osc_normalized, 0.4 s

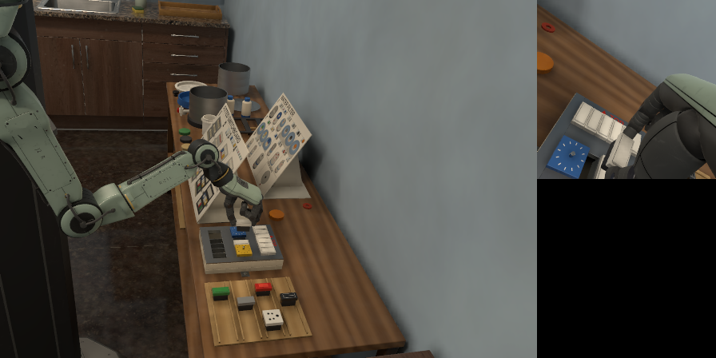R 156 571 122, 2 3 -100, 49 87 3, 24, tips 20 26 148, 20 84 150, 8 54 76, -13 52 67. Base. Camera 1085 -116 927, -67 55 -49, 58 81 12

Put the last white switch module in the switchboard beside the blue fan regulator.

[-0.064, 0.008, -0.166, -0.004, -0.008, 0.165, 0.85, 0.000, 0.000, 0.000, 0.000, 0.000, 0.000, 0.000, 0.000, 0.000, 0.000, 0.000, 0.000, 0.000, 0.000, 0.000]
